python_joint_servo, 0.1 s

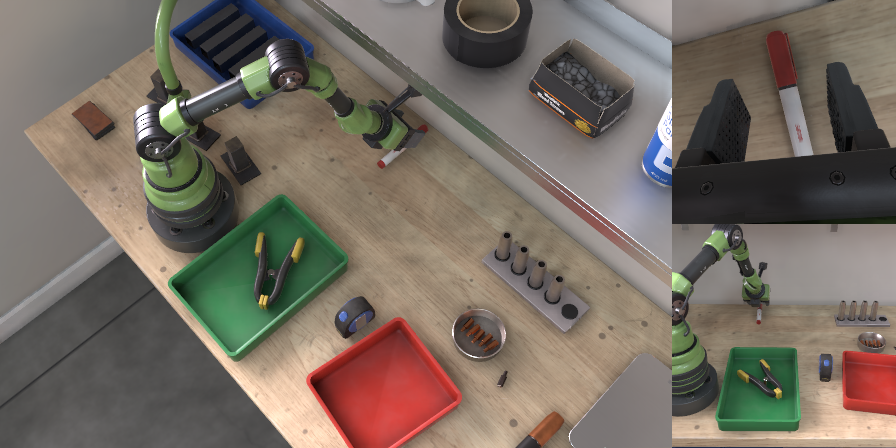R joints -15 63 94 -41 -27 -147, 421 169 64, 51 44 -74, 65 -76 0, 56. Camera 430 -748 1290, -10 49 -87, 100 6 -8
arm.servo_j([-0.269, 1.100, 1.635, -0.717, -0.463, -2.565])
arm.gripper.move(0.056)

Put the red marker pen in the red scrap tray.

arm.servo_j([-0.265, 1.117, 1.615, -0.764, -0.459, -2.538])
